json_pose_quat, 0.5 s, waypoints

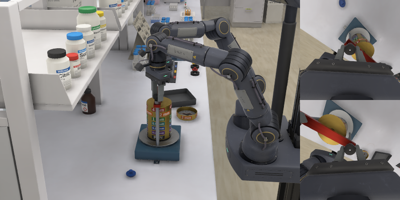R 485 11 284, 0 0 -100, 60 -80 0, 35. L 485 167 283, 0 0 -100, 60 -80 0, 34. Base. Camera 366 1584 937, 10 -90 -43, -99 -10 -1
{"right": {"position": [0.485, 0.011, 0.284], "rotation": [0.002, 0.949, 0.315, 0.000], "gripper": 0.035}, "left": {"position": [0.485, 0.167, 0.283], "rotation": [0.002, -0.950, -0.314, 0.000], "gripper": 0.034}, "base": [0.000, 0.000, 0.000]}

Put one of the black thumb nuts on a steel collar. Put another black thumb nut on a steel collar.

{"right": {"position": [0.487, 0.011, 0.283], "rotation": [0.002, 0.986, 0.164, -0.001], "gripper": 0.048}, "left": {"position": [0.486, 0.167, 0.283], "rotation": [0.002, -0.986, -0.167, 0.000], "gripper": 0.048}}
